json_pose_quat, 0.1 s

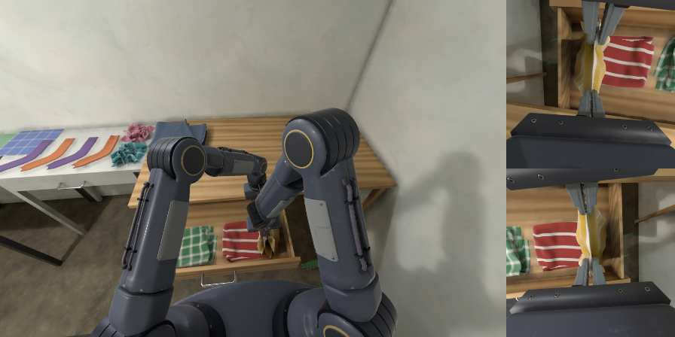R 373 -84 876, 24 -12 -96, 0 -99 12, 7. L 475 -85 876, -12 -12 -98, 0 99 -12, 2. Base. Head -6 49. Camera 51 -8 1598, 65 -6 -75, -10 -100 0
{"right": {"position": [0.373, -0.084, 0.876], "rotation": [0.062, 0.991, 0.007, 0.121], "gripper": 0.007}, "left": {"position": [0.475, -0.085, 0.876], "rotation": [0.062, -0.004, -0.996, 0.062], "gripper": 0.002}, "base": [0.000, 0.000, 0.000], "head": [-0.098, 0.851]}

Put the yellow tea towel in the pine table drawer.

{"right": {"position": [0.373, -0.069, 0.864], "rotation": [0.071, 0.990, 0.008, 0.123]}, "left": {"position": [0.475, -0.069, 0.865], "rotation": [0.063, -0.004, -0.996, 0.070], "gripper": 0.001}}
